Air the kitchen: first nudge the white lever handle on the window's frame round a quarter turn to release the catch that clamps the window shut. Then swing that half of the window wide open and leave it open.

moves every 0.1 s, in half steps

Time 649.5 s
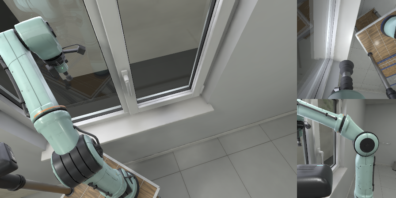C556 R417621354500600501564501424040e451609274

R498498498
R526510494509500504500
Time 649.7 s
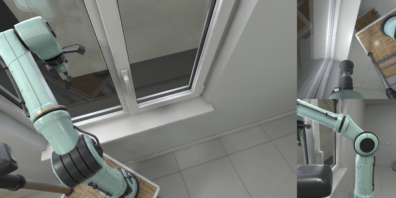C556 R418621354500600502565502424040e450609274

R564528488524498512500
R590538483531496515500
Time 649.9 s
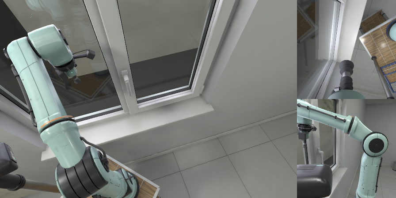C556 R427625353494599513565513425040e456609266

R596542483534496514500
R594542484536498514500
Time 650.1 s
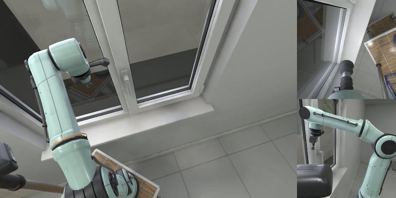C556 R438630351489596525565527428040e462610254

R594540482535498516500
R594540484535498516500
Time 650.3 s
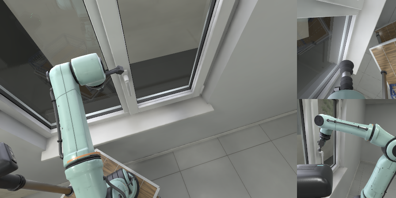C556 R448635350482591538563540433040e468613244

R594540484535498516500
R592540484534496514500
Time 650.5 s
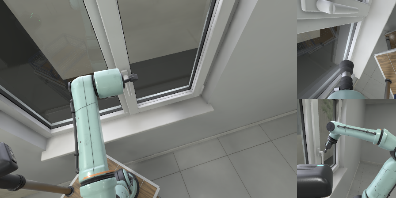C556 R459639348476584549561552440040e473616234

R594542484534496514500e559544431
R594542484533498516500
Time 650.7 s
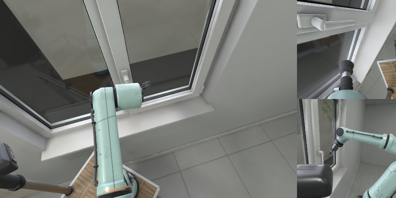C556 R470644347471575559558563449040e480621227

R594540484533498516500
R591540486536498514500
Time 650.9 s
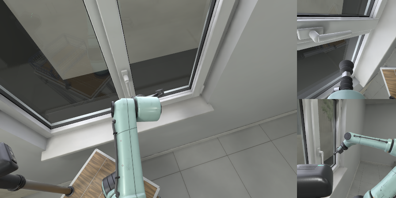C556 R480649345466565568554573458040e487627220

R591542486536498514500
R566530488524498512500
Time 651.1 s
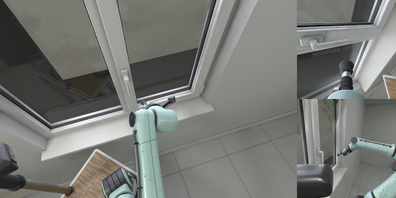C556 R490654344462554575550580468040e496634215

R526512494
R502500498502500500500
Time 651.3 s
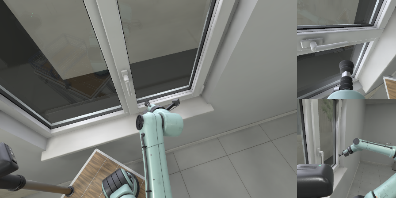C556 R492655343461552576549582470040e500638213

hold
R496498499
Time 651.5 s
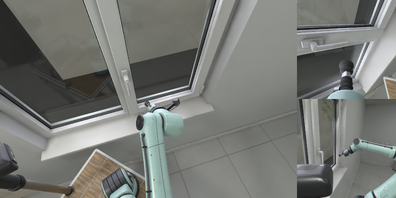C556 R492654343461551576549582470040e500638213

hold
hold
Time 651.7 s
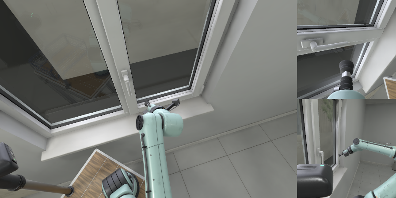C556 R492654343461552576549582470040e500638213

R494496499
R492496498
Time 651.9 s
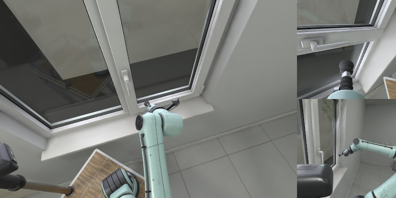C556 R491654343461552576550582470040e500638213

hold
hold
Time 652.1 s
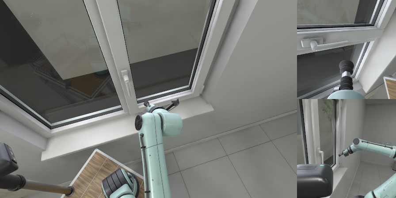C556 R491654343461552576550582470040e500638213

hold
R471512520503502505500
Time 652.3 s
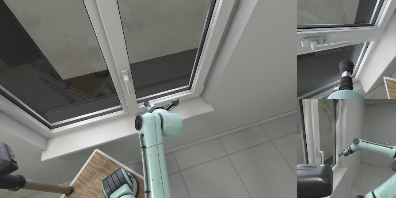C556 R491654344461551576549582471040e500638213

R444528539506504512500
R435532545507506514500
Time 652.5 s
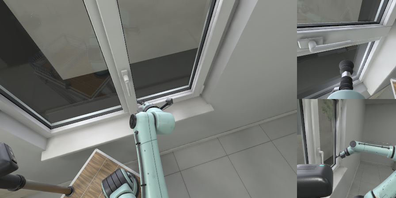C556 R484658349459547578544585472040e500636216

R435530545507506514500
R435532545508504512500
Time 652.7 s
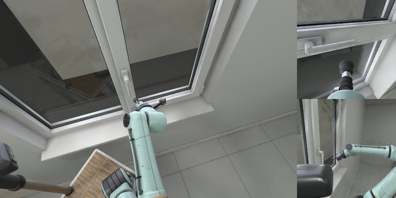C556 R477662354459543580539588473040e500633220

R436532545508504512500
R437532543507504514500
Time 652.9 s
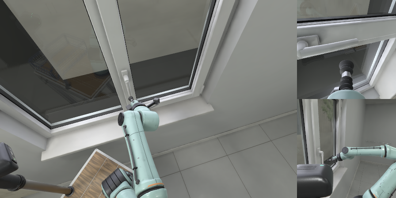C556 R470666359458539582534590475040e500630225

R436532545509504514500
R446532559509504514500
